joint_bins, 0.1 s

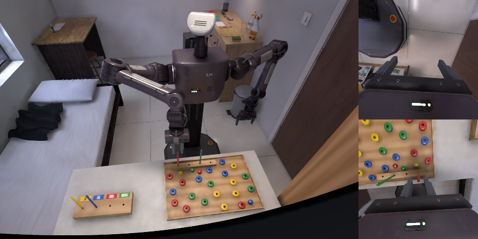R joints 132 42 -123 123 -69 14 -12, 439 -173 929, 17 -1 -98, -4 -100 0, 30. L joints 63 117 -143 130 -14 -26 74, 53 380 643, 0 0 -100, 0 100 0, 110. Torso joints 632. Base. Camera 976 -221 1697, -70 8 -71, 12 99 -1

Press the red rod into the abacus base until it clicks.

123 128 126 128 131 122 128 69 128 128 128 128 128 128 128 255 128 128 128 128
